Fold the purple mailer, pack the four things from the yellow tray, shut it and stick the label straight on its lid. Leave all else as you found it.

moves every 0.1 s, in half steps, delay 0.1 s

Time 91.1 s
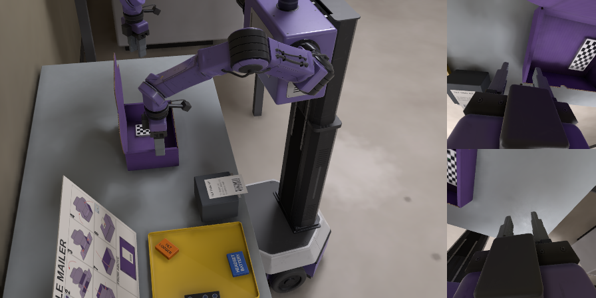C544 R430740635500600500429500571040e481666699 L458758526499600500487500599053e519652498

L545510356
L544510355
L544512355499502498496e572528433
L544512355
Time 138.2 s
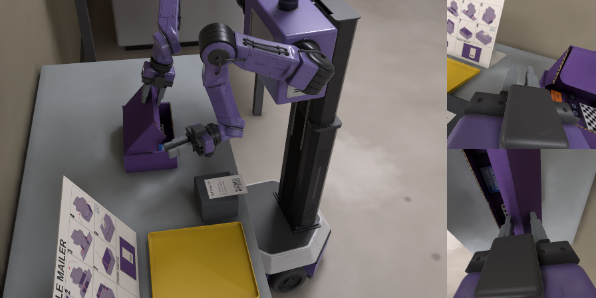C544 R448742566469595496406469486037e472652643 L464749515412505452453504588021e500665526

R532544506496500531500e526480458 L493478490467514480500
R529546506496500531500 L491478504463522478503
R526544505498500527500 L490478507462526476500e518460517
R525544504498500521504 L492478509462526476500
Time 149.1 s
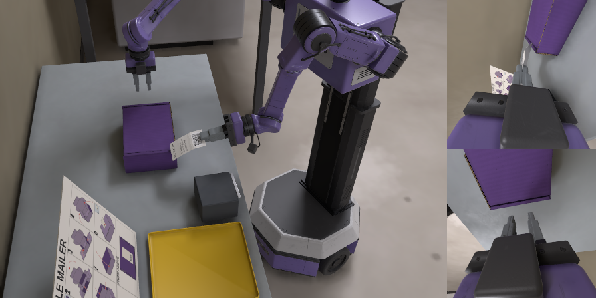C544 R439749593500600500401500485028e490673656 L486750534403519482518598503000e563659536

L400488607501504494500e482536503
L399488605501504494500e479542506
L401490604e474546519
L407490597502504496500e474542532
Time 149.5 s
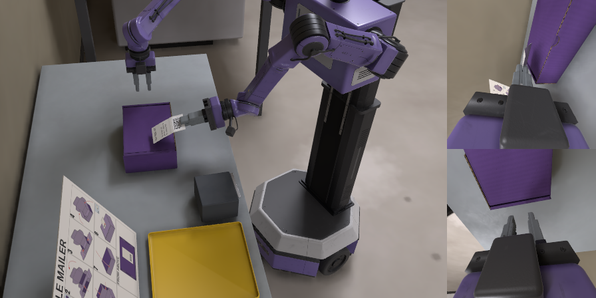C544 R439749593500600500401500485028e490673656 L470748550404521484521598503000e560664537

L419490588e477544530
L439492568e483540518
L458494547500502497500e488536504
L476498525e494522499
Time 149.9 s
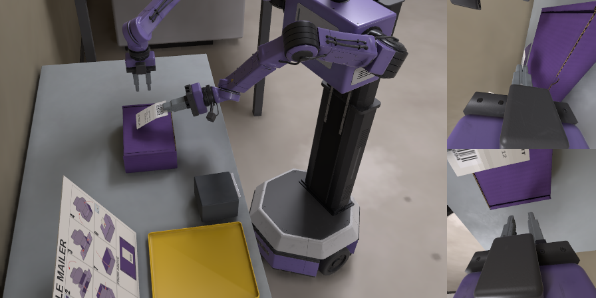C544 R439749594500600500401500485028e490673656 L457746565404523485523597504000e556671541

hold
hold
hold
hold
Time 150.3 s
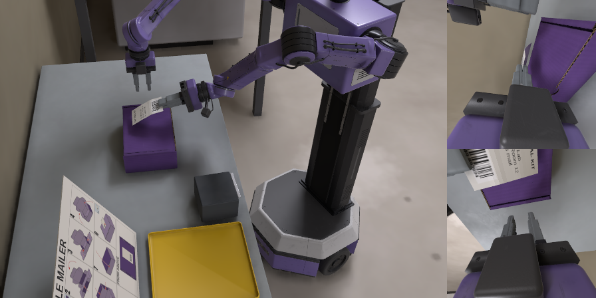C544 R439749593500600500401500485028e490673656 L454746568404524486524597503000e555674541

R500510460 L493522490503502488500
R500522420 L488544481504502475500
R501532387 L490560480505500464500
R501536374 L498564487506500461500
R503536380498500501500 L504556495506500465500
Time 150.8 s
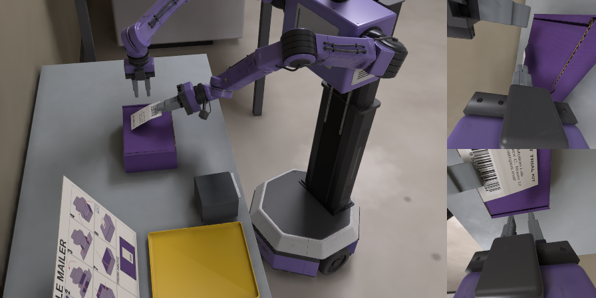C544 R438751585501600501401501486028e490677647 L453751566407534486533594505000e555675540

R504536395 L507544502506502471500
R505538414 L508534504505502476500
R504544442
R505546466 L504512502501500492500
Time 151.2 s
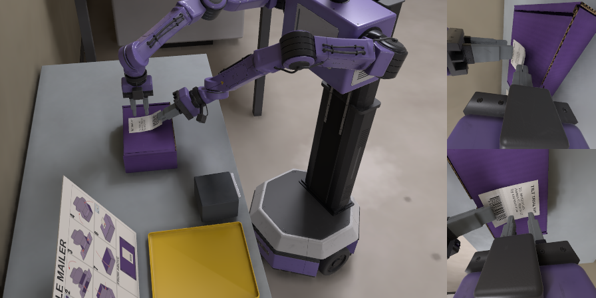C544 R438757568501600501401501485028e496689626 L453759566414549488549587507000e555676540

R502540486
R500530497
R500518500
L501502502502500499514
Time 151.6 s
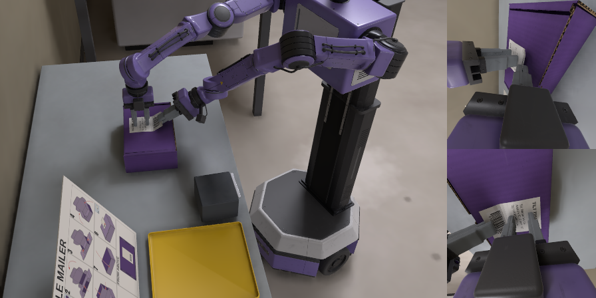C544 R439763564500600500401500485028e502698618 L453760566416552488552585507000e555676541

L501500502502500499509
L500500500
hold
L504496499e501498492
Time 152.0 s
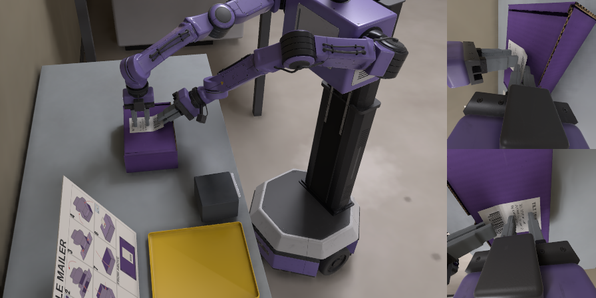C544 R439763564500600500401500485028e502698618 L454760566416553488552585508008e555677541

L524484502
R500506500 L546472501499498498503
R506496501 L554462489500494500500
R517486502 L550460470500486500509
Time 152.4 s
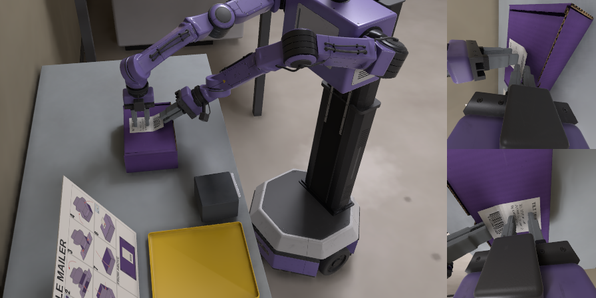C544 R439763564499600500401499486028e502698618 L457758566416553488552585508012e556674539

R538482504 L536460438500472500500
R554484509e459420576 L526462411500462500510e519460488
R554498509e470444560 L520462393500454500500e517468490
R542510509 L517462385499452498509e516474488
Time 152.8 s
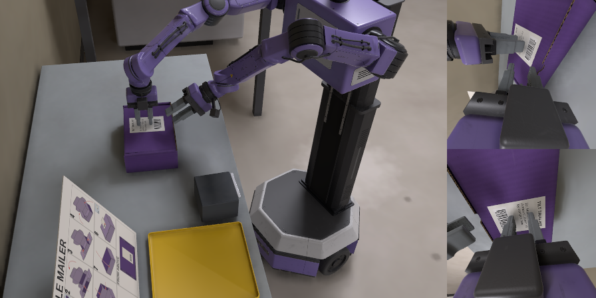C544 R443762564500600500401500485028e496688626 L463752559418553479551585514031e559665537

R522518503 L514464382499450498500e514478489
R510520500 L513468390499454498500
R504516499 L510478423500468500500
hold
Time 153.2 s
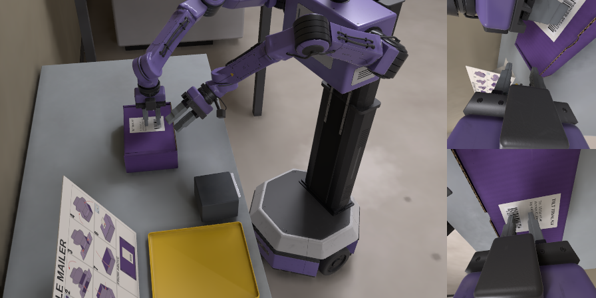C544 R448764565500600500401500486028e494685631 L465747541426553459546585526040e562661535

hold
hold
L499500498
hold
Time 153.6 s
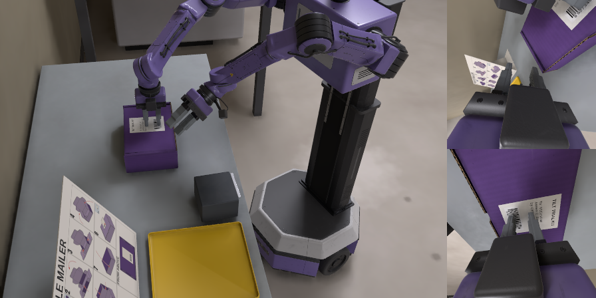C544 R448764565499600500401499486028e494685631 L466745536429553453544585530040e562661535

R501500502
R502476503
R501452514502500499507
R501434544500500500500
R501430579500500500508
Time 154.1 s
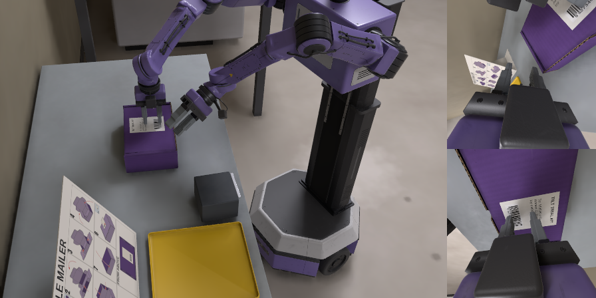C544 R448760566500600500401500485036e494683632 L466745536429553453544585530040e562661535

R503434605
R503436620499500498508e487434627
R502438626e494446629
R502438626500500497508e501458629
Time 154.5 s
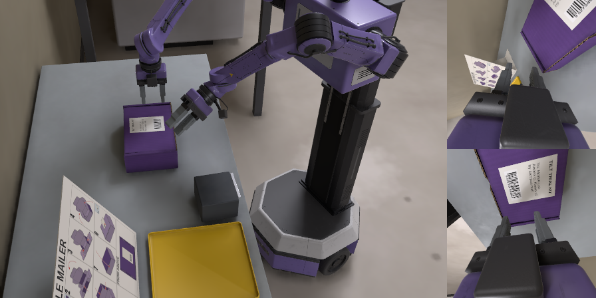C544 R448750581499600500401499486052e491672647 L466745536429553453544585530040e562661535

R505438626
R505444616
R504462582
hold
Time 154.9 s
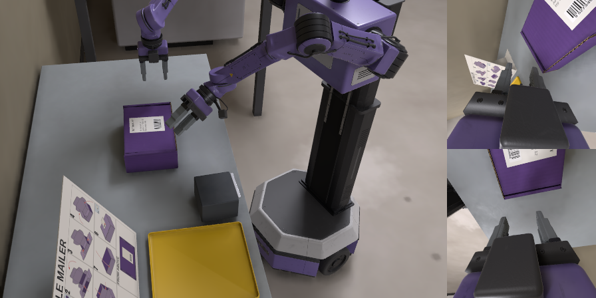C544 R449740600499600499401499486060e492665667 L466745536429553453544585530040e562661535

hold
hold
hold
hold
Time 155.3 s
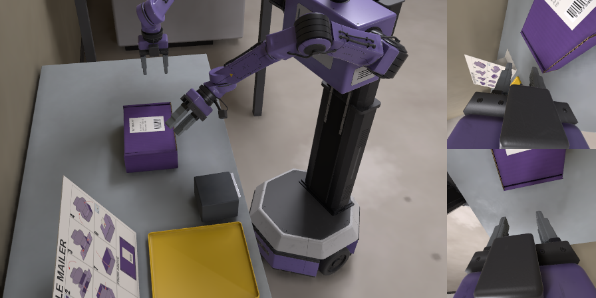C544 R449739604500600500401500486060e494664672 L466745536429553453544585530040e562661535

hold
hold
hold
hold
hold
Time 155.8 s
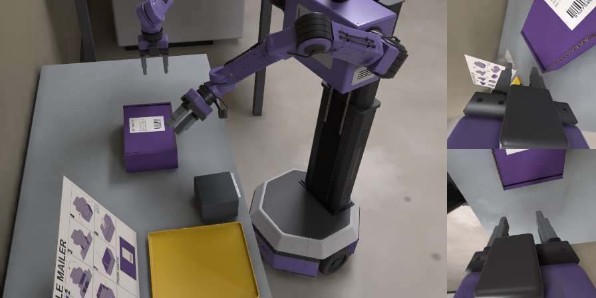C544 R449739604500600500401500486060e493664672 L466745536429553453544585530040e562661535

hold
hold
hold
hold
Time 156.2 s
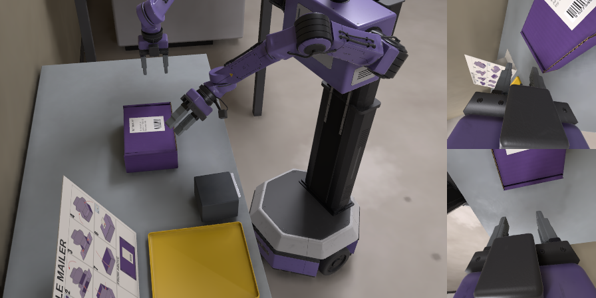C544 R449739604500600500401500486060e493664672 L466745536429553453544585530040e562661535

hold
hold
hold
hold
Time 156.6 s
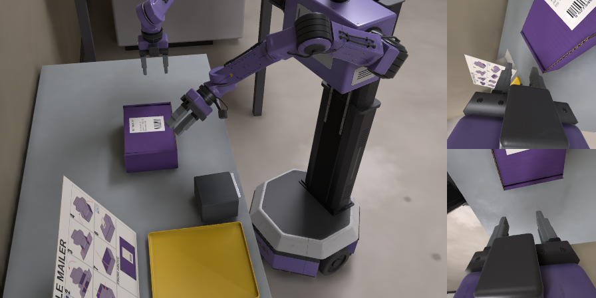C544 R449739604500600500401500486060e493664672 L466745536429553453544585530040e562661535

done
